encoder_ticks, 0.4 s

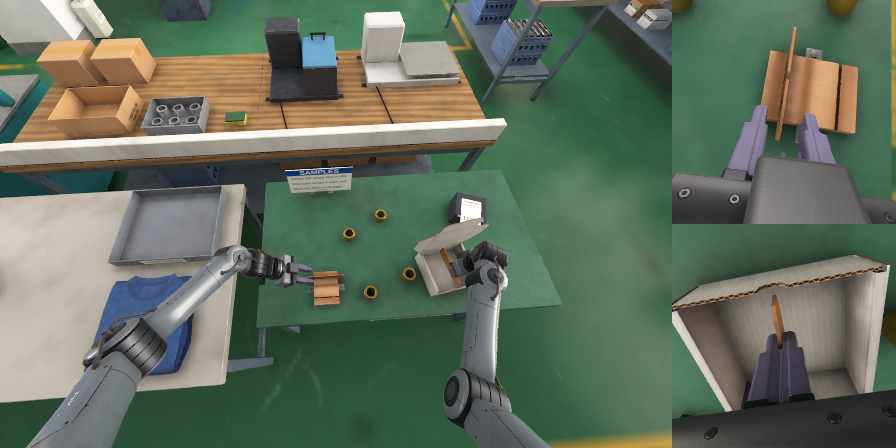R joints 12 2 26 73 0 -81 -40, 477 -416 877, 8 3 -100, -25 97 1, 2. L joints 33 28 -60 60 -50 6 9, 466 100 866, 5 -68 -73, -100 -7 0, 32. Torso joints 632. Base. Head 0 63. Camera 223 0 1745, 45 0 -89, 0 -100 0
2181,2068,2342,2884,2048,1126,1592,2,2428,2369,1361,2726,1480,2111,2148,32,632,0,0,2048,2048,2765

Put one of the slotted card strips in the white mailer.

2200,2070,2349,2790,2075,1203,1557,0,2438,2305,1337,2633,1507,2128,2118,32,632,0,0,2048,2047,2765
